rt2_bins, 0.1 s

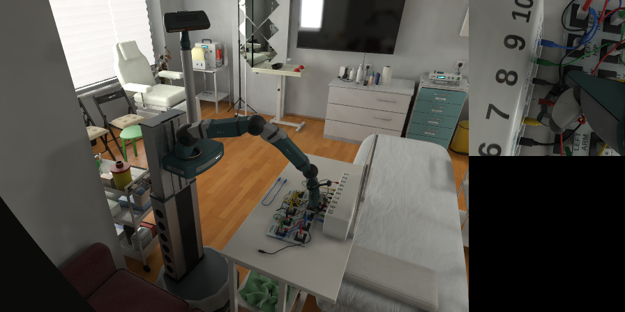R 683 311 895, 41 63 -66, -17 -65 -74, 2, tips 18 34 106, 18 57 108, 7 45 63. Base. Camera 1026 -962 1915, -51 71 -49, 82 57 -3

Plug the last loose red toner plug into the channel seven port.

0 129 128 128 128 128 128 255 128 128 128 128 128 128 128 128 128 128 128 128
